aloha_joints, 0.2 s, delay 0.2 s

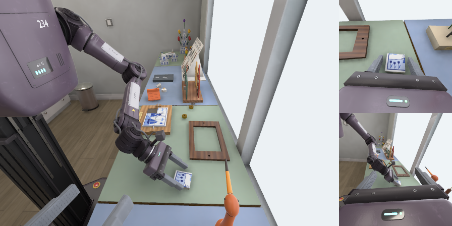R joints 20 107 -73 112 40 63 -120, 364 -302 248, 33 94 -7, 91 -30 29, 110. L joints 47 14 -101 91 26 -66 -113, 499 -98 24, 78 -17 -60, -21 -98 0, 70. Torso joints 707. Base. Camera 494 -423 482, -6 84 -54, 100 5 -4
[0.816, 0.243, -1.756, 1.586, 0.455, -1.157, -1.964, 0.63, 0.356, 1.861, -1.279, 1.960, 0.704, 1.092, -2.089, 1.00, 0.707, 0.000, 0.000, 0.000]

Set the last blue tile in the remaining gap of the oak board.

[0.814, 0.244, -1.755, 1.584, 0.453, -1.155, -1.963, 0.44, 0.356, 1.861, -1.278, 1.960, 0.704, 1.092, -2.089, 1.00, 0.707, 0.000, 0.000, 0.000]
